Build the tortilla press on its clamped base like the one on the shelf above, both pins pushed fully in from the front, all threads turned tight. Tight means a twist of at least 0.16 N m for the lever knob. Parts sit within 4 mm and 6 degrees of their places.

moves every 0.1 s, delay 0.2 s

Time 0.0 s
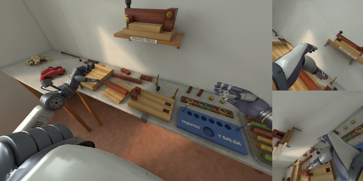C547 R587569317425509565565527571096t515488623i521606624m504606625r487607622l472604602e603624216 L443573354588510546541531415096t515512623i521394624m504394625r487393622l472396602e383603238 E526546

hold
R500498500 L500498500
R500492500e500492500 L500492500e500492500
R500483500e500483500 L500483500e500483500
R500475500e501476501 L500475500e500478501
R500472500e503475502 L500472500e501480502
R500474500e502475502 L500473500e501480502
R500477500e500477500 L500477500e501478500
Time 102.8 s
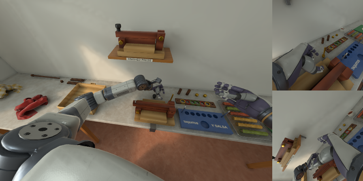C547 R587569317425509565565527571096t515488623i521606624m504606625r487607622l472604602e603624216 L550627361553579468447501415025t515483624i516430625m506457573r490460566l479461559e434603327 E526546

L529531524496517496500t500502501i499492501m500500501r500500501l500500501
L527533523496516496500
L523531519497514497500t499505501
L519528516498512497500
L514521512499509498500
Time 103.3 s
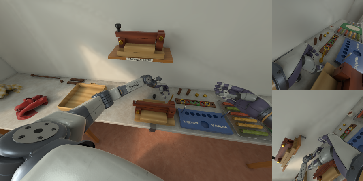C547 R587569317425509565565527571096t515488623i521606624m504606625r487607622l472604602e603624216 L563641371546572448426499433025t515481624i515426625m506457574r490460566l479461560e459602329 E526546

L509515507499506499500
hold
hold
hold
hold
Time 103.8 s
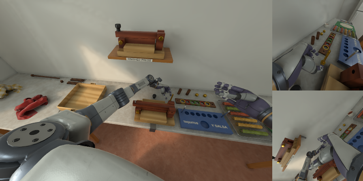C547 R587569317425509565565527571096t515488623i521606624m504606625r487607622l472604602e603624216 L567647374542570443420500440025t515481624i515425625m506457574r490460566l479461560e475598328 E526546

L500502500
L502505498
L504509495
L506514492
L507517489
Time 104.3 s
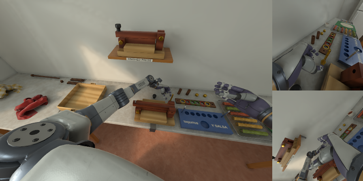C547 R587569317425509565565527571096t515488623i521606624m504606625r487607622l472604602e603624216 L567649374542570443420500440025t515481624i515425625m506457574r490460566l479461560e475598327 E526546

L507516490
L505514492
L505510494
L504508495
L502504497
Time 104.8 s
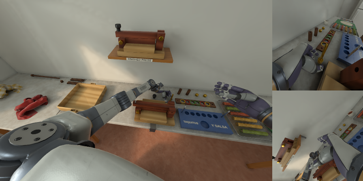C547 R587569317425509565565527571096t515488623i521606624m504606625r487607622l472604602e603624216 L570656370542570443420500440025t515481624i515425625m506457574r490460566l479461560e479601325 E526546

hold
hold
L500500501t500493500i500505500
Lt500487500i500511500
Lt500488500i500511500
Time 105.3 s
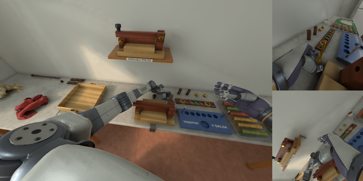C547 R587569317425509565565527571096t515488623i521606624m504606625r487607622l472604602e603624216 L571657369542570443420500440023t515480624i515426625m506457574r490460566l479461560e480601324 E526546

Lt500490500i500512500
Lt500497499i500503499r500500499l500500499
Lt501489496i502510496m500500497r500500497l500500498
Lt501486495i502512495l501500497
Lt501493498i501506498m500500497r500500497
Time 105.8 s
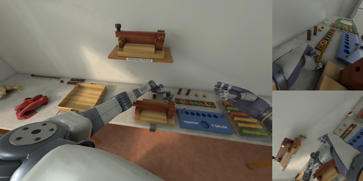C547 R587569317425509565565527571096t515488623i521606624m504606625r487607622l472604602e603624216 L571657369542570443420500440009t515470624i515435625m506457573r490460565l478461559e480601324 E526546

Lm500500497r500500497l501499497
Li501507498m500500497r500500497
Lt501492498i501509498m500500497r500500497l500500498
Lm500500497r500500497l500500498
L500496500
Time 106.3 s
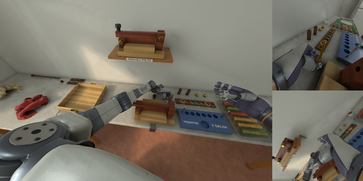C547 R587569317425509565565527571096t515488623i521606624m504606625r487607622l472604602e603624216 L571658369542570443420500440009t515469624i516435625m506456568r490460560l479460555e480601324 E526546

L500490500m500500497r500499498l500499498
L499479499
L498467498
L495457493t501491497i501510497m500499498r499499499l500499499e466499511
L492453486t501489497i501512497e460498512
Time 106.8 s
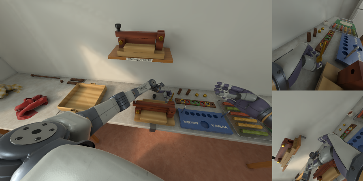C547 R587569317425509565565527571096t515488623i521606624m504606625r487607622l472604602e603624216 L571652368542570443420500440009t515469624i516435625m506456564r490459558l479459552e477602324 E526546

L488453478t502487496i502514496m500499499r500499499e456498510
L486454471t502485495i503516495r500499499e457498507
L484454466t502483495i503518494e459495506
L483454464t502481494i503520493e462492505
L483455466e467490505
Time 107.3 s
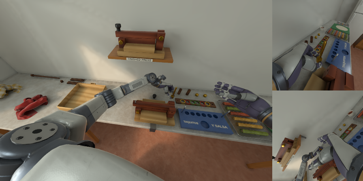C547 R587569317425509565565527571096t515488623i521606624m504606625r487607622l472604602e603623216 L565627357543571444420500440008t515469624i516436625m506455563r490458556l478458551e453601330 E526546

L484457469t503481494e473489504
L487464474e480490504
L491474481
L495487489
L498494496
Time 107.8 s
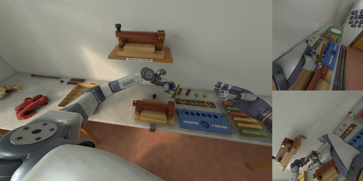C547 R587569317425509565565527571096t515488623i521606624m504606625r487607622l472604602e603623216 L558610344543571444420500440008t515469624i515436625m506455563r490458556l478458551e442597332 E526546

hold
hold
hold
B501496500
B503489500
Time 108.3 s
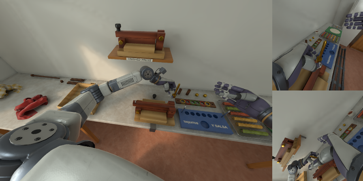C547 R587569317425509565565527571096t515488623i521606624m504606625r487607622l472604602e603623216 L557608342542570443420500440008t515469624i515436625m506455563r490458556l478458551e440596332 E526546

B506480500
B509472500
B512464500
B514457501
B515451501
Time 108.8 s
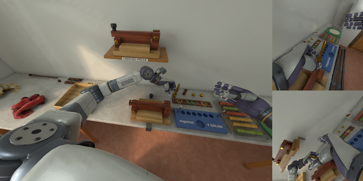C547 R587569317425510565565527571096t515488623i521606624m504606625r487607622l472604602e604624216 L557607342543570443420500440008t515469624i515436625m506455563r490458556l478458551e441596332 E526546

B517445501
B519440500
B520437500
B521433501
B522431501
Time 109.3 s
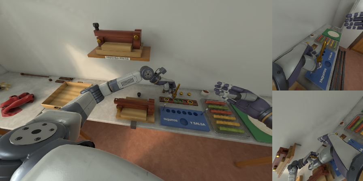C547 R587569317425509565565527571096t515488623i521606624m504606625r487607622l472604602e600624216 L557607342542570443420500440008t515469624i515436625m506455563r490458556l478458551e437596333 E526546

B522430501
B522430501
B521432501
B521434500
B520437500
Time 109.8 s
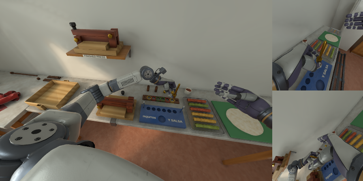C547 R587569317425509565565527571096t515488623i521606624m504606625r487607622l472604602e603623216 L557608342542570443420500440008t515469624i515436625m506455563r490458556l478458551e440596332 E526546

B518441501
B517445501
B515451500
B513457500
B511465501
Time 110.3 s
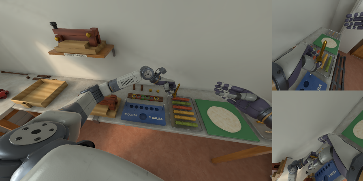C547 R587569317425509565565527571096t515488623i521606624m504606625r487607622l472604602e603623216 L557608342542570443420500440008t515469624i515436625m506455563r490458556l478458551e440596332 E526546

B509473501
B506480500
B503488500
hold
hold
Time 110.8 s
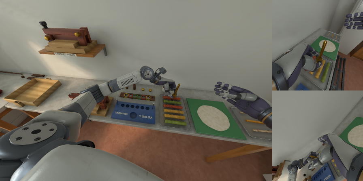C547 R587569317425509565565527571096t515488623i521606624m504606625r487607622l472604602e603623216 L557608342542570443420500440008t515469624i515436625m506455563r490458556l478458551e440596332 E526546

hold
hold
hold
hold
hold
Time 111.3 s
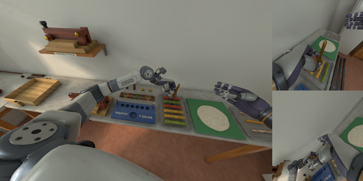C547 R587569317425509565565527571096t515488623i521606624m504606625r487607622l472604602e603623216 L557608342542570443420500440008t515469624i515436625m506455563r490458556l478458551e440596332 E526546

hold
L495501499499499501500
L489502498498497503500
L479503496495494507500
L471505494493491510500
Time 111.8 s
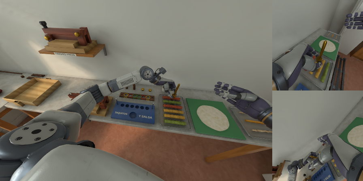C547 R587569317425509565565527571096t515488623i521606624m504606625r487607622l472604602e603623216 L556608342542570443421498439008t515469624i515436625m506455563r490458556l478458551e439595332 E526546

L464506492492490512500
L460507492492489513500
L459507492491489513500
L460508492491489513500
L460507492491489513500
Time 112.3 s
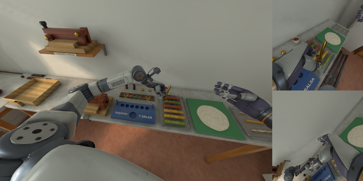C547 R587569317425509565565527571096t515488623i521606624m504606625r487607622l472604602e603623216 L538611338539571441436474428008t515468624i515436625m506455563r490457556l478458551e425592330 E526546

L459507492491488514500
L459507492491488514500
L459507491491489514500
L459507492490489513500
L460508492490489513500
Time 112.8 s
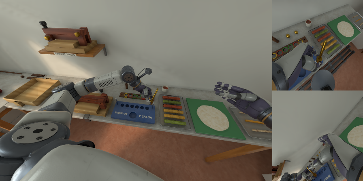C547 R587569317425509565565527571096t515488623i521606624m504606625r487607622l472604602e603623216 L518615334535570437460451423008t515468624i515436625m506455563r490457556l478458551e411586326 E526546

L460508492491489514500
L459508492491489514500
L459507492491489514500t502482494
L459508492491488513500
L459508491491488513500
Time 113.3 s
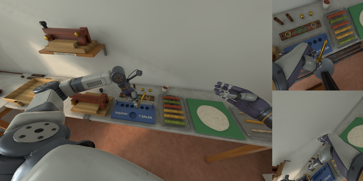C547 R587569317425509565565527571096t515488623i521606624m504606625r487607622l472604602e603623216 L497619330532567433489433427008t515468624i515436625m506455563r490457556l478458551e398579321 E526546

L459508492491489514500
L459507492491489514500
L460507492491489513500
L459508492491488513500
L459508492491489513500
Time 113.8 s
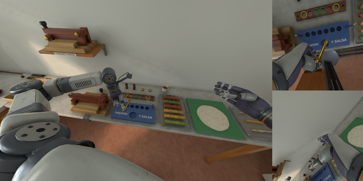C547 R587569317425509565565527571096t515488623i521606624m504606625r487607622l472604602e603623216 L477623326532564430519423439008t515468624i515436625m506455563r490457556l478458551e388572313 E526546

L459508492491489514500
L459507492491489514500
L460507492491488513500
L459508492491488513500
L459508492491488514500
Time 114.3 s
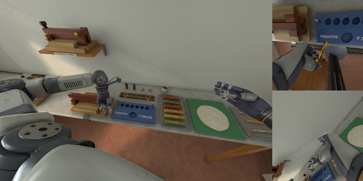C547 R587569317425509565565527571096t515488623i521606624m504606625r487607622l472604602e603623216 L456626321532560426548423458008t515468624i515436625m506455563r490457556l478458551e381564306 E526546

L458508491491489514500
L460507492491489513500
L462508493491490512500
L470510499493492510500
L479512505495494508500
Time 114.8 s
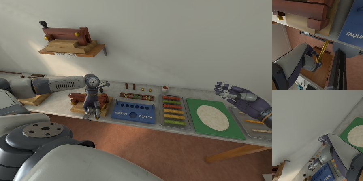C547 R587569317425509565565527571096t515488623i521606624m504606625r487607622l472604602e603624216 L437630317534555424570431482008t515468624i515436625m506455563r490457556l478458551e377558300 E526546

L490511510t501483494i504521492
L497510510499499502500
L500505507
L501502503
hold
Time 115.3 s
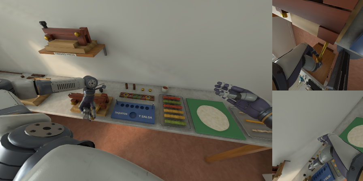C547 R587569317425509565565527571096t515488623i521606624m504606625r487607622l472604602e603623216 L431635321535554423576436489008t515469624i516436625m506455563r490457556l478458551e378561301 E526546

hold
hold
L500499499502499500500
L499499499503498500500
L499499499503497500500
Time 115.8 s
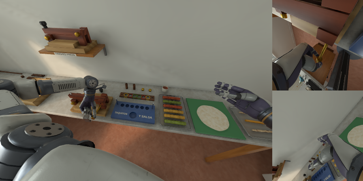C547 R587569317425509565565527571096t515488623i521606624m504606625r487607622l472604602e603623216 L431635321535554423576436489008t515469624i516436625m506455563r490457556l478458551e378561301 E526546

L499499499503497499500
hold
hold
hold
L501500501501500500500
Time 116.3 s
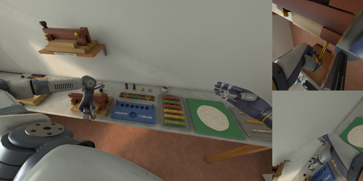C547 R587569317425509565565527571096t515488623i521606624m504606625r487607622l472604602e603624216 L431635321538557427576436489008t515469624i516436625m506455563r490457556l478458551e377558299 E526546

L501500503
L501500505501500500500
L500500506501500500500
L501500507
L501499508
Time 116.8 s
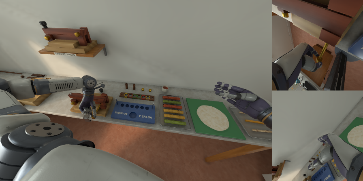C547 R587569317425509565565527571096t515488623i521606624m504606625r487607622l472604602e603623216 L431635322538558428576436488008t515469624i516436625m506455563r490457556l478458551e377559300 E526546

L501499507t502482494
L501500505
hold
hold
hold
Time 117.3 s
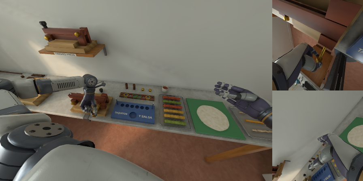C547 R587569317425509565565527571096t515488623i521606624m504606625r487607622l472604602e603623216 L432635325538558428576436488008t515469624i516436625m506455563r490457556l478458551e378560301 E526546

L500499504
L501499508
L501499511
L501499511
L501500511t503482494
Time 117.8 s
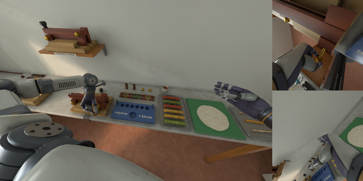C547 R587569317425509565565527571096t515488623i521606624m504606625r487607622l472604602e603623216 L432635328538558428576436488008t515469624i516436625m506455563r490457556l478458551e379562302 E526546

L502500509
L502500507
L501500505
hold
hold
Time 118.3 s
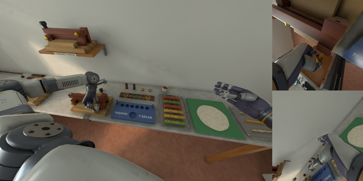C547 R587569317425509565565527571096t515488623i521606624m504606625r487607622l472604602e603623216 L432635332538558428576436488008t516469624i516436625m506455563r490457556l478458551e380564304 E526546

hold
L501499503t503478492i503524490
L501499507t504469487i505532484
L502499510t504468486i506533484
L502500510t503475490i505526489
Lt501491498i501509498
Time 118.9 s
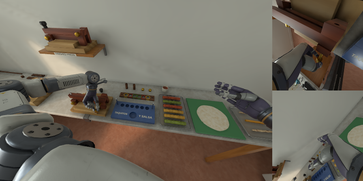C547 R587569317425509565565527571096t515488623i521606624m504606625r487607622l472604602e603624216 L433635334538558428576436488008t516469624i515437625m506455563r490457556l478458551e381566306 E526546

L500500502t500501500i500499500
Lt500503500i500497500
Lt500505500i500496500
Lt499508500i500494500m500501505r500501502l501502502
Lt499506500i500496500m500502507r500502506l501502503
